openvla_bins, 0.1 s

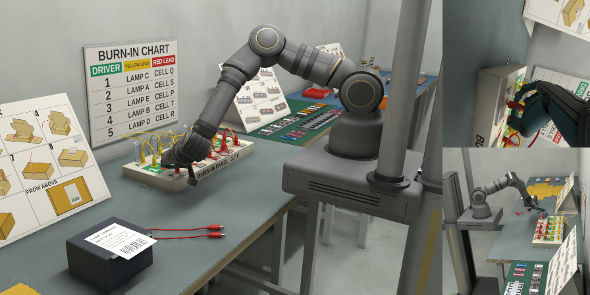R -120 53 1228, 24 32 92, -95 -13 29, 0, tips 14 33 89, 20 53 92, 5 38 53. Base. Camera 499, 2 -95 -32

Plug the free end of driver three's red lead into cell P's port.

128 129 127 128 128 128 1 128 128 128 129 126 126 128 128 128 128 128 128
